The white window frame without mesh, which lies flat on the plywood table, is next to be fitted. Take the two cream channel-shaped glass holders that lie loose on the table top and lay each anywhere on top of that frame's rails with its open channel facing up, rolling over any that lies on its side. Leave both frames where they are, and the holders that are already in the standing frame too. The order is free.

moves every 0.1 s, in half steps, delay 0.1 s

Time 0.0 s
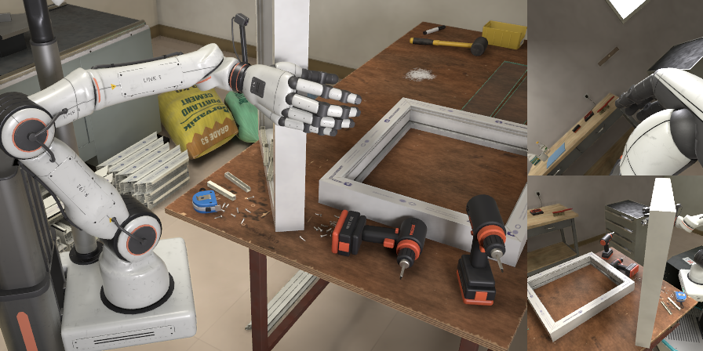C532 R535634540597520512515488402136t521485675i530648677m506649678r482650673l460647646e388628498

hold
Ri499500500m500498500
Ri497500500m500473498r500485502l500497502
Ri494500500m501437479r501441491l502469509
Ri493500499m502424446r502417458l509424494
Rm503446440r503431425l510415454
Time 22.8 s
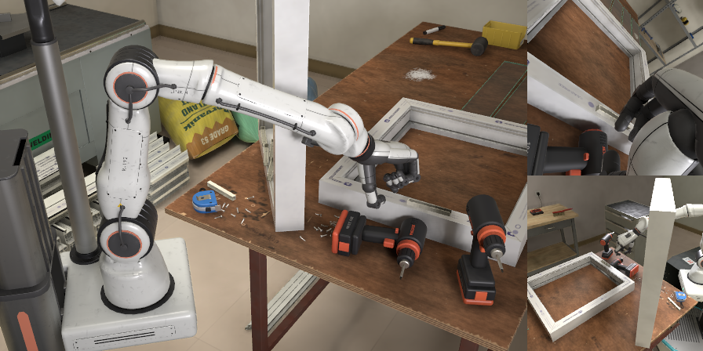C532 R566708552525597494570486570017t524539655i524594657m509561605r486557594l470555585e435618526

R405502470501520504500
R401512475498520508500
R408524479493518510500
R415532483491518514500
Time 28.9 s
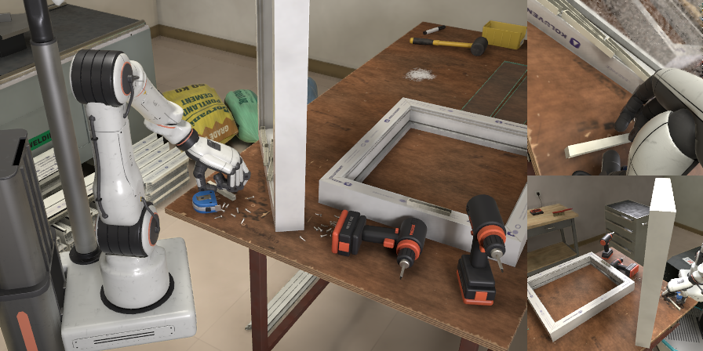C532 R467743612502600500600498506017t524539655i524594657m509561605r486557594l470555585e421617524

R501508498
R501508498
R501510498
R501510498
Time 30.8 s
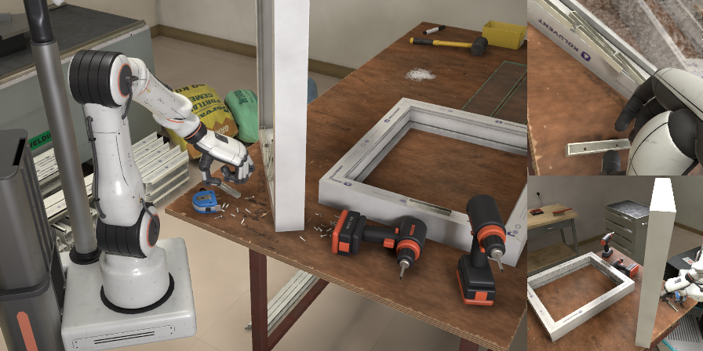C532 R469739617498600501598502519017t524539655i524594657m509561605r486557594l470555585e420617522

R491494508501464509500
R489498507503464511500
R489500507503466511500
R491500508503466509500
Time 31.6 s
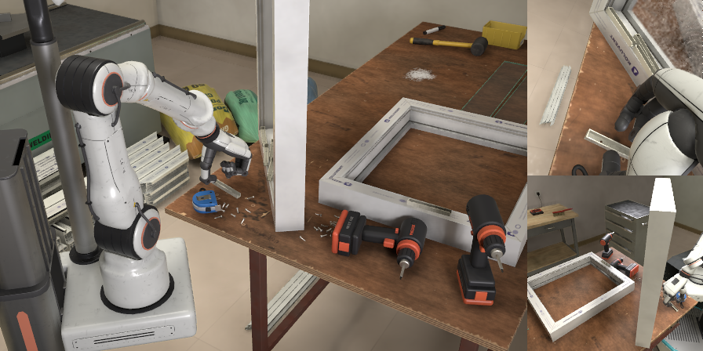C532 R465739621485599498575513565017t524539655i524594657m509561605r486557594l470555585e417617516

R500500500
hold
hold
Rt500503500i500497500
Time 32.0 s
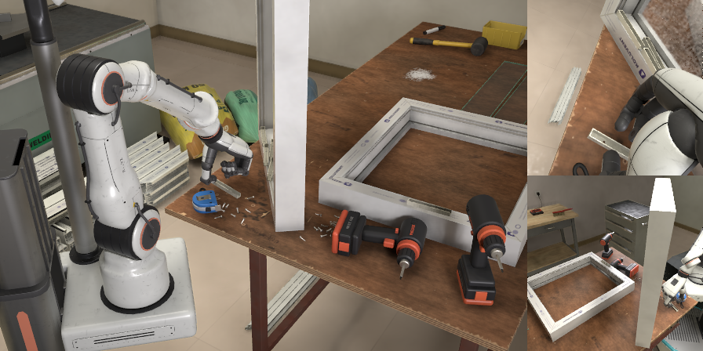C532 R464739621483598497571514569017t524539655i524594657m509561605r486557594l470555585e417617517

R501502498i501497499m500500499r500500499l500500499
R502506501502502501500i500498500m500501500l501500500
R502508501i500498499
R503508499t501503499i501496499m500500497r500501497l501501497
R503508499t500499500i500499500m500500501r500500501l500500501
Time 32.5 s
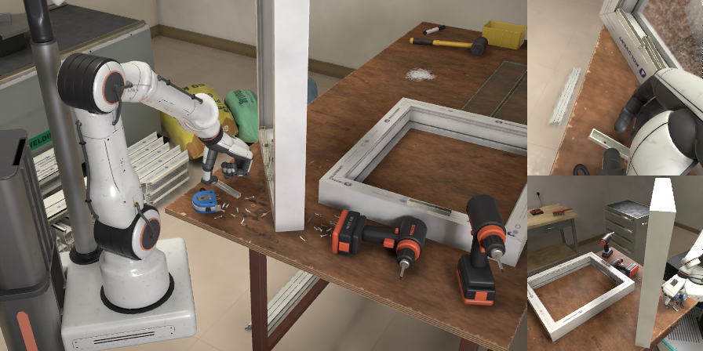C532 R464740622482598498572514568013t524542655i524592657m509562605r486557594l470555584e417617518

R501508498t500499500i500501500r500500501l500500501
R501508498
R501508498
R501508498
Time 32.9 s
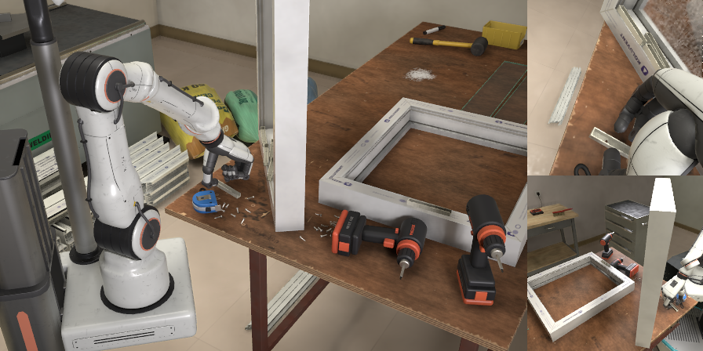C532 R465742622482598498572514568013t524542654i525591656m509562605r486557594l470555584e418617520

R501508498
R501508498
R499508497
R499508497
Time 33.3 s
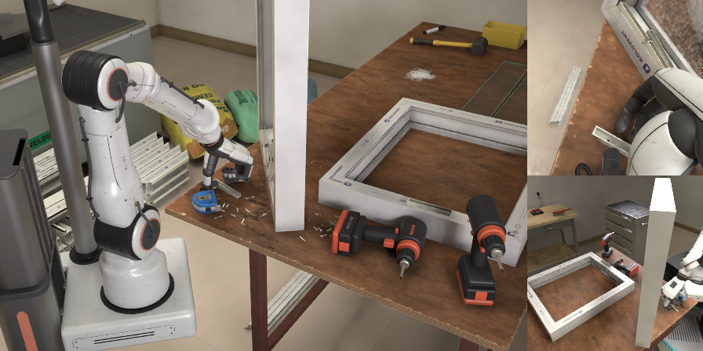C532 R465744622483598498572514568013t524542654i525592656m509562606r486557594l470555584e419617521

R501498498
hold
Ri499500501
hold
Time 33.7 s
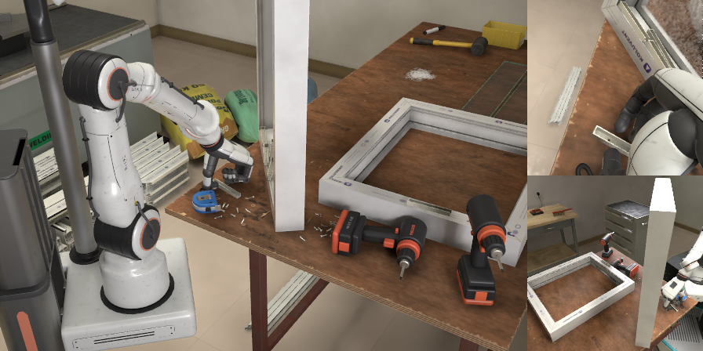C532 R465745622483598498572514568013t524542654i524591657m509562606r486557594l470555584e419617521

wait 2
Ri500499500
Rt500505500i500495500
hold
Ri500495500
Rt500502501i501495500
Rt500502500i501495500
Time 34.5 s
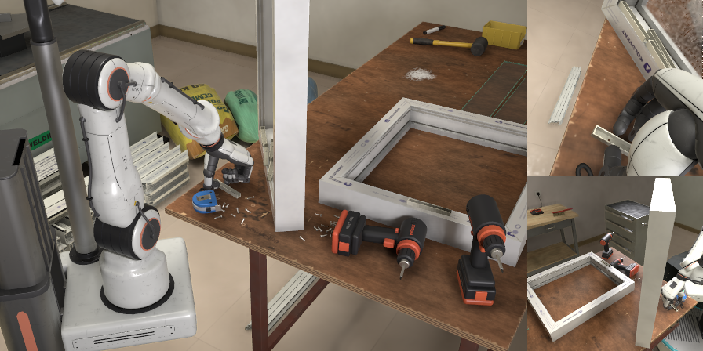C532 R465745622483598498572514568007t524546654i525587657m509562606r486557594l470555584e419617521

Rt500503500i501494500
Rt500504500i500494500
Rt500504500i500494500
Rt500500499i500499499
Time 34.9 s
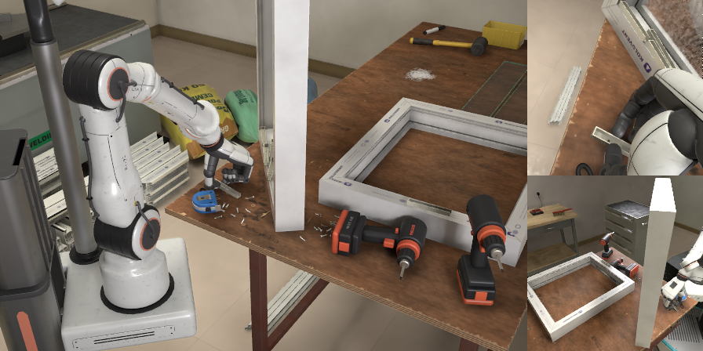C532 R465745622483598498572514568001t524549655i526581657m509562606r486557594l470555584e419617521

Rt501502498i501497497m500500498r500500498l500500499
Rt501504497i501495496m500499495r500500496l501500496
Rt501505498r500500496l501501496
R501496498t501506498i501494497m500500495r500500496l501501496
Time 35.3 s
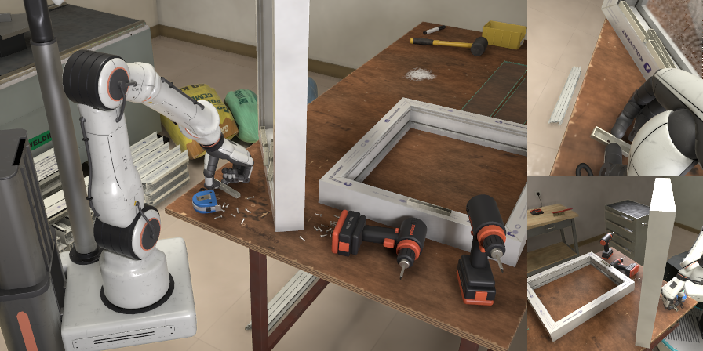C532 R465745622483598498572514568000t525549654i526580656m509561603r486557592l470555583e419617521

R501494498t500506498m500500495r500500496l501501496
R499486497r500501496
R499478497t500505498m500500496r500501496l500501497
R501474498m500500496r500501496l500501497
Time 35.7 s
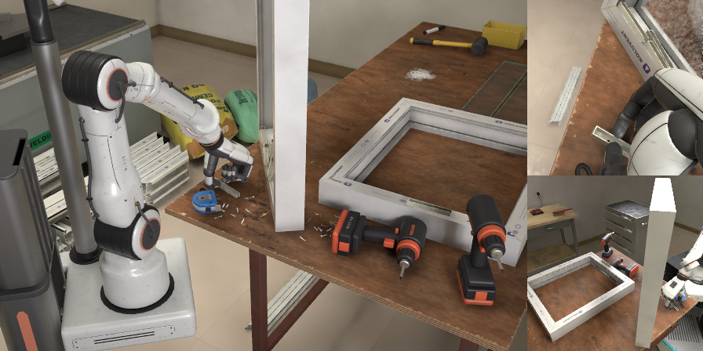C532 R464744622482598498572514568000t524550654i526580657m509561597r486557587l470557578e418617520

R501472498
R501478498m500501496r499501496l500501497
hold
hold
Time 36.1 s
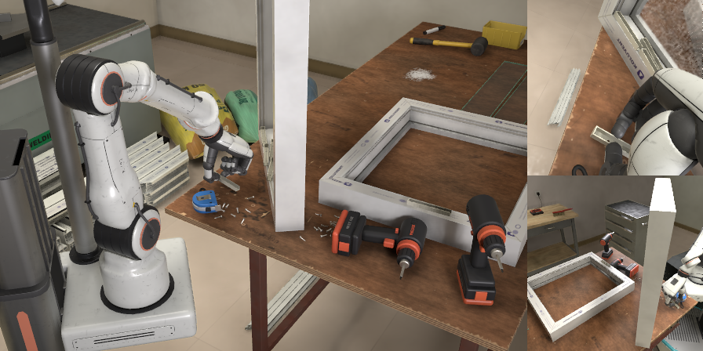C532 R464738621483598498572514568000t524550654i526580657m509561592r486558582l470558574e417617517

R501498498m500502498r500502499l500501499
R501486498
R504472495501504498500
R509454484503512497500r500502499
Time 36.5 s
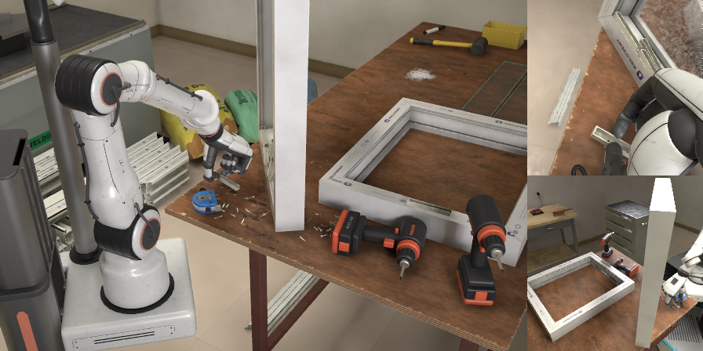C532 R465737622483598498572514568000t524550654i526580657m509564589r486560580l469559572e417617516

R514442475506518495500
R520434464507526492500
R522434457507532490500
R522434450509534490500
